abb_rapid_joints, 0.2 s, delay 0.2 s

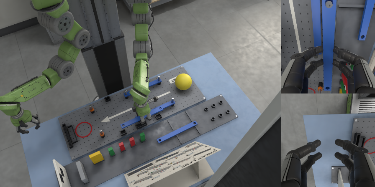R joints 62 -22 66 65 126 139 -26, 259 -533 141, 0 0 -100, -1 100 0, 32, tips 18 -24 146, 18 24 147, -18 24 146, -18 -25 147. L joints -26 -8 42 73 128 137 -25, 444 20 99, 1 1 -100, 100 0 1, 17, tips 18 17 146, 18 -17 146, -18 -16 146, -18 17 145. Torso joints 808. Base. Camera 1010 -188 1325, -49 18 -85, 42 91 -5
T_ROB_R: MoveAbsJ [62.1,-22.4,65.9,65.3,126.4,139.5,-26.0], vmax, fine, tool0;
T_ROB_R: g_MoveTo 32.4;
T_ROB_R: Set_thumb [18.4,-24.1,146.1];
T_ROB_R: Set_index [18.4,24.3,146.9];
T_ROB_R: Set_middle [-18.4,24.2,146.3];
T_ROB_R: Set_ring [-18.4,-24.5,146.8];
T_ROB_L: MoveAbsJ [-26.4,-7.7,41.5,73.4,127.8,136.5,-25.3], vmax, fine, tool0;
T_ROB_L: g_MoveTo 17.4;
T_ROB_L: Set_thumb [18.1,16.5,145.7];
T_ROB_L: Set_index [18.4,-16.9,145.7];
T_ROB_L: Set_middle [-18.4,-16.5,145.7];
T_ROB_L: Set_ring [-18.4,16.9,145.4];
Set_torso [807.7];
Set_base [0.0,0.0,0.0];

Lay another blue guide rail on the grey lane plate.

T_ROB_R: MoveAbsJ [62.1,-22.5,66.0,65.3,126.4,139.6,-26.0], vmax, fine, tool0;
T_ROB_R: g_MoveTo 32.3;
T_ROB_R: Set_index [18.4,24.3,147.0];
T_ROB_R: Set_middle [-18.4,24.3,146.3];
T_ROB_R: Set_ring [-18.4,-25.1,146.9];
T_ROB_L: MoveAbsJ [-40.2,0.5,37.6,69.5,127.8,137.5,-11.9], vmax, fine, tool0;
T_ROB_L: g_MoveTo 2.5;
T_ROB_L: Set_thumb [18.1,-6.9,133.7];
T_ROB_L: Set_index [18.4,18.9,125.3];
T_ROB_L: Set_middle [-18.4,19.1,125.6];
T_ROB_L: Set_ring [-18.4,-17.9,126.1];
Set_base [-0.1,0.1,0.0];
